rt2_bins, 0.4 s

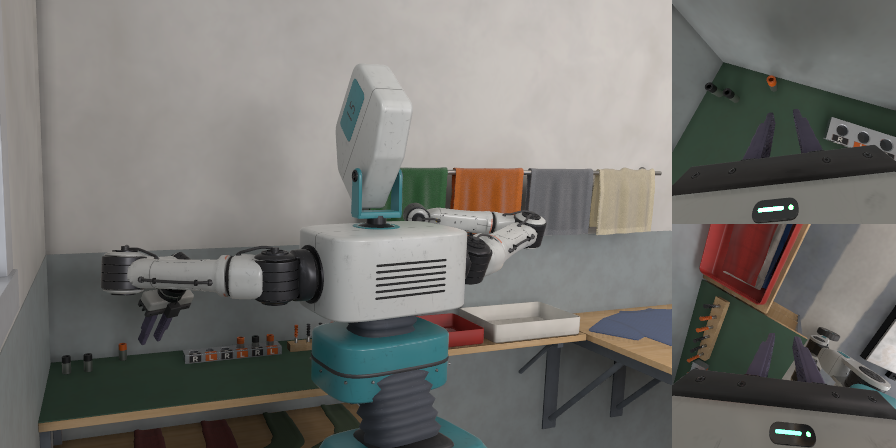R 327 -268 170, 14 -2 -99, -97 -22 -13, 34. L 613 362 86, 54 19 -82, 33 -94 0, 35. Base. Camera -1044 706 609, 87 -48 -13, -48 -88 2

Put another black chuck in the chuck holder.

0 128 128 128 128 128 128 187 133 169 128 128 123 147 185 128 128 128
